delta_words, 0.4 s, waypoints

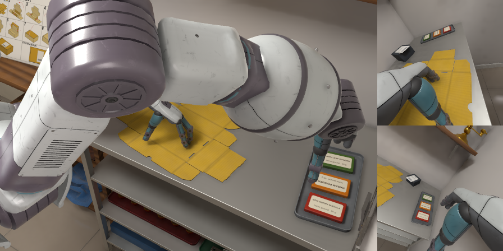R 298 693 672, 0 100 0, 63 0 78, 119, tips 21 -14 152, 30 130 154, 6 130 155. L -100 1051 1114, -13 98 -12, -99 -12 9, 119, tips 22 14 152, 30 -130 154, 7 -136 154. Base. Camera 1085, -1 66 75, 100 2 0

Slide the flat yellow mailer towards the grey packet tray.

R right 1 down 1 away 1 tipaway 0t500500500i500500500m500500500 L left 4 up 34 tipnear 1 cw 1 tipleft 3t500500500m501503501 B500500500
